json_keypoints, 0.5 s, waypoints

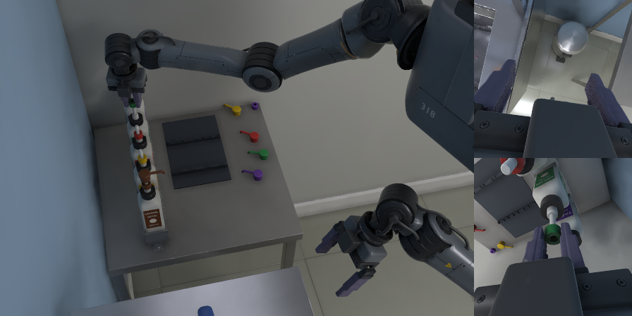R 419 -740 1039, -9 -11 -99, 76 -66 0, 22. L 350 -3 1125, 47 -15 -87, -30 -96 0, 94. Base. Camera 864 371 2243, -36 -51 -78, -81 58 0
{"right": {"points": [430.4, -726.3, 1157.4, 403.4, -726.2, 1038.6, 434.8, -753.4, 1038.7]}, "left": {"points": [292.7, 14.7, 1228.9, 332.7, -57.3, 1124.6, 366.5, 51.6, 1124.7]}, "base": [0.0, 0.0, 0.000]}

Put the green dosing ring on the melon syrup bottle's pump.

{"right": {"points": [430.3, -726.3, 1145.8, 411.5, -733.3, 1027.1, 426.9, -746.6, 1027.2]}, "left": {"points": [292.8, 14.6, 1228.9, 332.8, -57.3, 1124.6, 366.5, 51.6, 1124.8]}, "base": [0.1, 0.2, 0.000]}
